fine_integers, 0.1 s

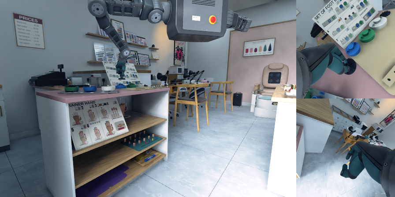R 544 -332 1260, 1 0 -100, 100 -1 1, 11, tips 17 29 107, 17 65 108, 7 44 74, -10 40 66. L 376 427 911, 0 1 -100, -96 -29 0, 3, tips 15 -34 124, 16 -60 125, 7 -45 63, -10 -43 56. Base. Camera -900 531 916, 96 -25 -15, -25 -97 0
54392,-33250,125960,22275,22101,86,1060,1709,2891,10700,1742,6510,10802,656,4393,7387,-988,4021,6588,37581,42665,91078,-25144,18677,87,299,1547,-3424,12406,1565,-5986,12480,675,-4460,6270,-995,-4285,5563,0,0,0

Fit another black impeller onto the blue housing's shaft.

54397,-33260,125954,22271,22095,73,1076,1724,2835,10680,1788,6485,10825,654,4352,7346,-991,4032,6532,34925,47382,91486,-26013,17370,140,28,1609,-4194,12193,1664,-5259,12278,671,-4470,6274,-992,-4247,5584,3,-2,-1
